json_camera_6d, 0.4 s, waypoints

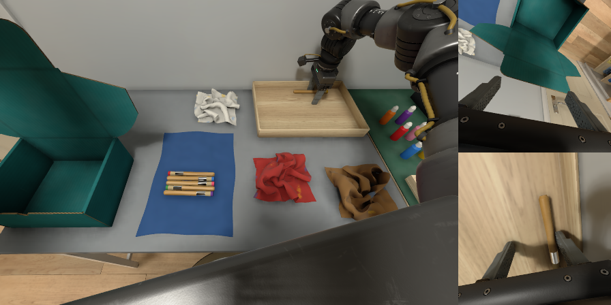R 333 -232 759, 0 51 86, 0 -86 51, 70. L -380 -192 192, -22 22 95, -96 14 -26, 110. Base. Head -14 55. Camera 513, 0 -57 -82
{"right": {"position": [0.333, -0.232, 0.759], "rotation": [-1.000, 0.003, 0.004, 0.000, -0.857, 0.514], "gripper": 0.070}, "left": {"position": [-0.380, -0.192, 0.192], "rotation": [0.193, 0.964, -0.181, -0.956, 0.143, -0.256], "gripper": 0.110}, "base": [0.000, 0.000, 0.000], "head": [-0.243, 0.961]}

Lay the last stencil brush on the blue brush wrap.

{"right": {"position": [0.333, -0.231, 0.759], "rotation": [-1.000, 0.002, 0.003, 0.000, -0.858, 0.514], "gripper": 0.062}, "left": {"position": [-0.380, -0.192, 0.192], "rotation": [0.195, 0.963, -0.186, -0.957, 0.145, -0.252], "gripper": 0.110}, "base": [0.000, 0.000, 0.001], "head": [-0.243, 0.961]}
